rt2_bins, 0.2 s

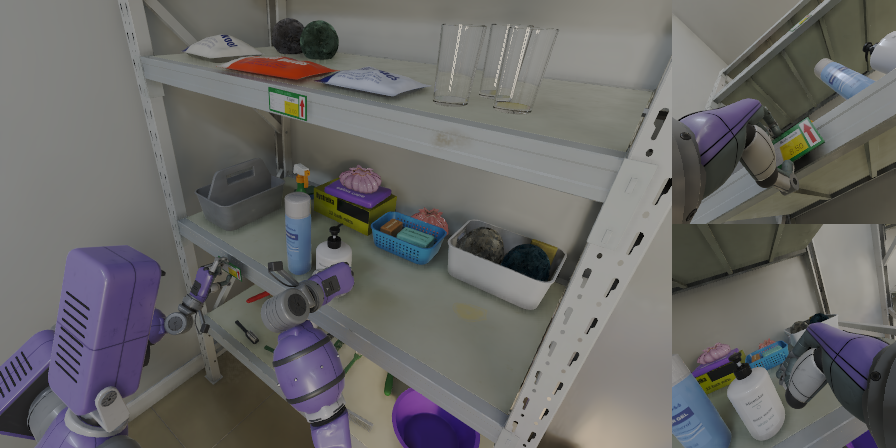R 648 -136 1117, 66 58 -49, 74 -61 28, 0, tips 21 44 80, 17 47 124, 6 44 75, -10 40 66. L 630 275 920, 100 2 0, 0 0 -100, 28, tips 17 -17 107, 16 -76 108, 6 -45 64, -10 -43 57. Camera 105 -577 1661, 67 54 -51, 64 -77 3

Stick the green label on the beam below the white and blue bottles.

0 120 138 104 91 115 154 255 128 128 128 128 128 128 128 128 128 128 128 128 128 97 128 129 127 131 219 127 127 127 128 128 128 128 128 127 128 127 127
